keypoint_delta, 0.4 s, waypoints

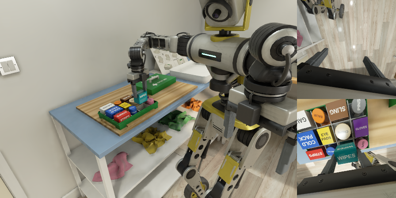R -77 382 856, -1 100 1, 69 0 72, 60. L 194 272 289, 0 100 0, 44 0 -90, 110. Base. Camera 519, -4 44 90, 100 9 0

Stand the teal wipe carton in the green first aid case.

R500523499505501503500500496 L500500500 B500500500
